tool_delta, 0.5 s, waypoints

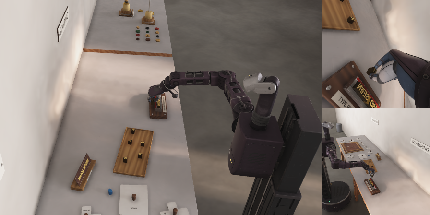R 55 1110 1604, -9 94 33, -98 -2 -21, 6, tips 13 27 104, 13 53 105, 6 37 55, -9 35 49, -18 34 45. Base. Camera 1983, 5 58 81, 100 -9 0

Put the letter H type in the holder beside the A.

R395448542505500513494t500507498i501493498m500500500r500500500l500500500 B500500500
